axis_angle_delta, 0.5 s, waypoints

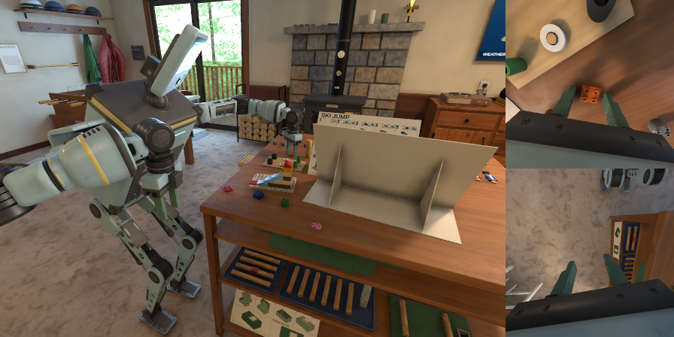R 400 -285 150, 0 1 -100, -18 98 1, 50. L 500 565 12, 0 0 -100, -75 66 0, 50. Base. Camera 840 -710 540, -37 82 -43, 91 41 0

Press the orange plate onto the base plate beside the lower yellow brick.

right position: 0.0 0.0 0.0
left position: 0.0 0.0 0.3; gripper: 0.0
base: 0.0 0.0 0.0
